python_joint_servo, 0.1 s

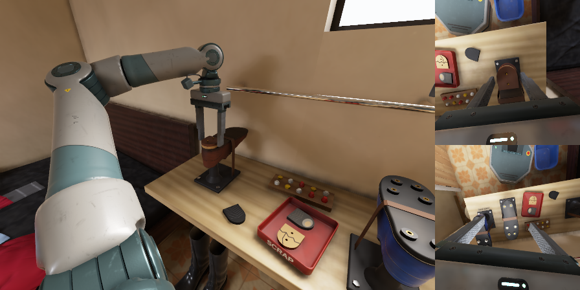R joints 153 -3 -128 60 -19 100 -135, 522 34 1170, 0 0 -100, 0 100 0, 128. L joints 1 113 15 104 117 -99 37, 423 552 951, 0 0 -100, -30 95 0, 74. Torso joints 454. Base. Head 54 26. Camera 108 77 1210, 53 73 -44, 81 -59 0
right.servo_j([2.671, -0.049, -2.242, 1.039, -0.340, 1.750, -2.352])
right.gripper.move(0.128)
left.servo_j([0.015, 1.974, 0.268, 1.815, 2.038, -1.728, 0.640])
left.gripper.move(0.074)
torso.move(0.454)
base.move(0.000, 0.000, 0.000)
head.move(0.941, 0.455)

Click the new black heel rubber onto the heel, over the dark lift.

right.servo_j([2.672, -0.049, -2.242, 1.040, -0.340, 1.750, -2.351])
left.servo_j([0.016, 1.979, 0.272, 1.811, 2.043, -1.731, 0.639])
